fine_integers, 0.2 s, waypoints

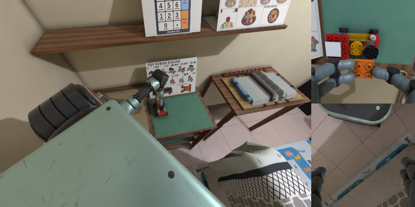R 103 -331 627, 0 0 -100, 97 26 0, 126, tips 0 -75 146, 12 74 147, -12 74 147. L 458 357 951, 0 0 -100, -56 -83 0, 25, tips 0 22 129, 12 -20 131, -12 -20 131. Base. Head 44 56. Camera 103 49 1625, 40 39 -83, 69 -72 0
10260,-33113,62745,19135,24879,-52,12610,0,-7495,14556,1152,7366,14673,-1151,7366,14673,45754,35657,95141,30039,-9165,55,2507,0,2221,12937,1152,-1993,13081,-1151,-1999,13053,0,0,0,7657,9750

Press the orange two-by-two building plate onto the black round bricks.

10256,-33095,62750,19124,24863,-45,12610,0,-7487,14559,1151,7360,14675,-1152,7360,14675,46596,33434,95150,30116,-9048,-63,1015,0,1474,12571,1152,-1308,12783,-1151,-1409,12848,1,-1,0,7635,9751
